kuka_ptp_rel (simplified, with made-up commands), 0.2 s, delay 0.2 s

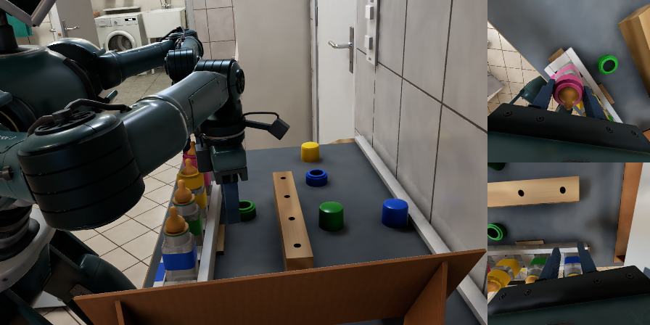R joints 101 42 -93 117 -81 90 -116, 390 -139 162, 0 0 -100, 17 -99 0, 33. L joints 95 50 -89 137 95 -91 126, 301 153 137, 0 0 -100, 63 -77 0, 52. Torso joints 305. Base. Camera 434 -766 509, -3 92 -39, 100 -1 -8

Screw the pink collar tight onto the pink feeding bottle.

R: PTP_REL {A1 0.08, A2 -0.03, A3 0.06, A4 -0.06, A5 0.11, A6 0.09, A7 -0.02}
L: PTP_REL {A1 0.43, A2 -0.20, A3 -0.51, A4 0.04, A5 0.18, A6 0.04, A7 -23.32}
L: GRIP(46.3)
SET_torso({t1 -0.9})
